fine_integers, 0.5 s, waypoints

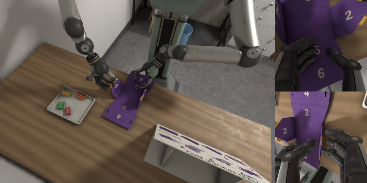R 545 -205 885, 16 47 -87, 6 -88 -47, 20, tips 0 -20 145, 23 18 147, 0 18 147, -23 6 143. L 456 -75 836, 49 -48 -73, -41 -87 29, 21, tips 0 20 145, 23 -18 147, 0 -19 147, -23 -18 146. Camera 942 29 1577, -50 -10 -86, -28 96 5
54505,-20533,88536,-26411,-275,-2373,2046,0,-1993,14502,2303,1823,14654,0,1823,14654,-2303,553,14261,45570,-7538,83597,25537,-4263,8337,2123,0,2012,14512,2303,-1834,14682,0,-1881,14694,-2303,-1750,14596

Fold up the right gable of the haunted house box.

54658,-20768,88701,-26382,-227,-2376,2056,0,-1960,14520,2303,1855,14709,0,1856,14710,-2303,1801,14631,45587,-7565,82817,25521,-4279,8326,2089,0,1983,14547,2303,-1864,14691,0,-1864,14691,-2303,-3655,15097
